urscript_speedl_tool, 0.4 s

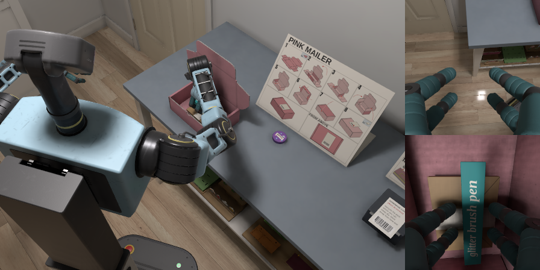R -34 1133 994, 7 100 7, 75 -10 66, 39, tips 19 -28 131, 19 27 131, -19 27 131, -19 -27 131. L -495 1014 1074, 47 81 36, 60 0 -80, 39, tips 19 28 131, 19 -28 131, -19 -28 131, -19 28 131. Base. Camera 1981, -3 80 60, 100 4 0

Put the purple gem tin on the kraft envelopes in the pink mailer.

speedl(in_tool([-0.004, 0.002, -0.001, 0.00, 0.00, 0.00]), a=5) # right
rq_move(166) # right
set_thumb([0.000, 0.000, 0.000]) # right
set_index([0.000, 0.000, 0.000]) # right
set_middle([0.000, 0.000, 0.000]) # right
set_ring([0.000, 0.000, 0.000]) # right
speedl(in_tool([0.000, 0.000, 0.000, 0.00, 0.00, 0.00]), a=5) # left
rq_move(165) # left
set_thumb([0.000, 0.000, 0.000]) # left
set_index([0.000, 0.000, 0.000]) # left
set_middle([0.000, 0.000, 0.000]) # left
set_ring([0.000, 0.000, 0.000]) # left
set_base([0.000, 0.000, 0.000])
